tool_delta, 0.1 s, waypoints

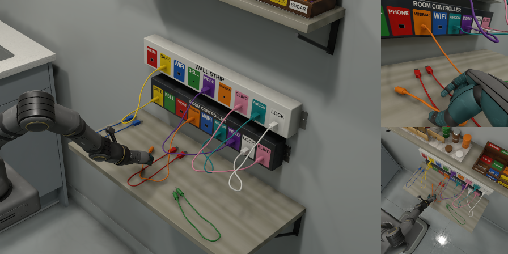R -121 1102 1454, 6 76 65, 100 0 -10, 20, tips 13 16 105, 13 61 105, 5 37 62. Base. Camera 1139, 2 55 83, 100 -3 0

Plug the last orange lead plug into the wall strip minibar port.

R519503509497510504495t500503500i500496500m500500500
